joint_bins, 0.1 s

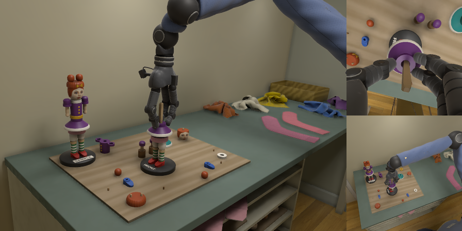R joints 128 11 -117 99 -65 33 -91, 740 59 178, 1 1 -100, -6 -100 -1, 29, tips 0 -26 177, 15 26 178, -15 25 178. Torso joints 513. Camera 290 885 488, 42 -86 -30, -89 -46 6

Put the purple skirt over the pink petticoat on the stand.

127 128 128 128 128 127 128 23 128 126 129 128 130 128 128 130 128 128
